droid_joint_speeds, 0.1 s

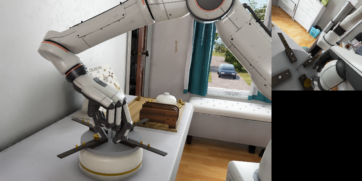R joints 7 38 77 -52 133 127, 544 -93 133, -5 0 -100, -100 5 5, 21, tips 23 49 175, 33 92 178, 9 91 178, -14 57 92, -30 55 84. Torso joints 417. Base. Camera 408 570 432, 9 -97 -23, -99 -10 5

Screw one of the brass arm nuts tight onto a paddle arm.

[0.06, 0.26, -0.43, -0.26, 0.31, -0.29, 0.79, -0.007, -0.019, 0.008, 0.000, 0.000, 0.000, 0.000, 0.000, 0.000, 0.000, 0.000, 0.000, 0.000, 0.000, 0.000, 0.001, 0.000, 0.000, 0.00]
